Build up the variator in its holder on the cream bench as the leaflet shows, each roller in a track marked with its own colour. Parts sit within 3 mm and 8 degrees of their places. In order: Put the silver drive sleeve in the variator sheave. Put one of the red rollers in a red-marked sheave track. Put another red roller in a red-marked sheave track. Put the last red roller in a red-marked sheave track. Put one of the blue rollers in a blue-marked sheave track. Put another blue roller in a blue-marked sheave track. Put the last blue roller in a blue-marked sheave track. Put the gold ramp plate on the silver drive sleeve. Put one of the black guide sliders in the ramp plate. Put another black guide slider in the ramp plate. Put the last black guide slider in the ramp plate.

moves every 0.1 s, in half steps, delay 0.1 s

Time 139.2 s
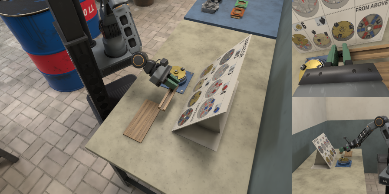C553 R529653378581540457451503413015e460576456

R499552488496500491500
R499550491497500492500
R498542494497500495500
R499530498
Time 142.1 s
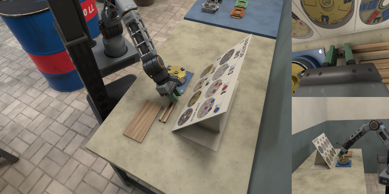C553 R529670374551581472451500413024e467582450

R499506498514502524500
R499508498509500518500
R500508500
R500504500
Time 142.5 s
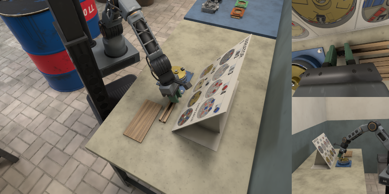C553 R529672374537590479451500413024e470585448

R498502501
hold
hold
R500500500500500500476
hold
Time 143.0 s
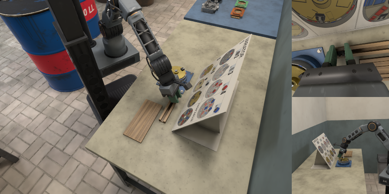C553 R529672374537590479451500413024e470585447

hold
hold
hold
hold
